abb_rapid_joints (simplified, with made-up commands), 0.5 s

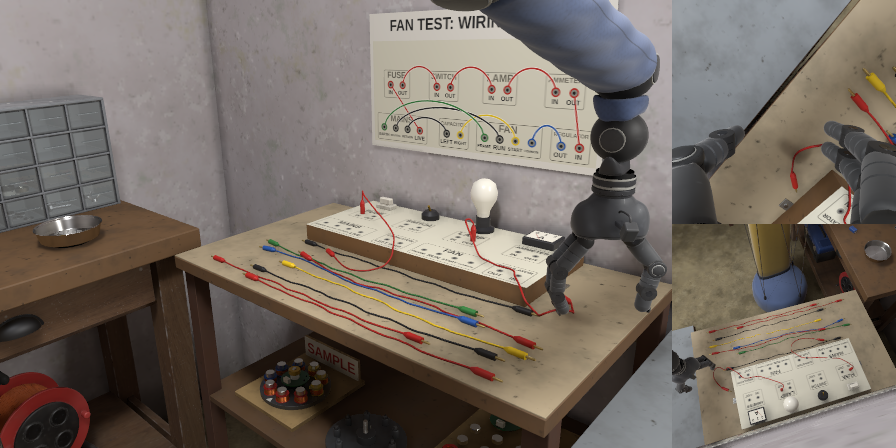R joints 73 52 -94 50 -70 2 -31, 834 -717 62, 0 0 -100, -49 87 0, 103, tips 0 -64 177, 15 62 178, -15 63 178. Torso joints 920. Base. Camera -93 -909 496, 75 58 -32, 60 -80 -4
MoveAbsJ [72.7,51.7,-93.5,49.5,-69.6,2.4,-30.9], v10, fine, tool0;
g_MoveTo 103.4;
Set_thumb [0.0,-63.7,176.7];
Set_index [15.2,61.8,178.3];
Set_middle [-15.2,62.5,178.4];
Set_torso [920.2];
Set_base [0.0,0.0,0.0];

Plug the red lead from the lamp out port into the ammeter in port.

MoveAbsJ [72.6,52.1,-93.5,49.8,-69.6,2.4,-31.1], v20, fine, tool0;
g_MoveTo 103.5;
Set_thumb [0.0,-64.0,176.7];
Set_index [15.2,62.2,178.2];
Set_middle [-15.2,62.1,178.4];
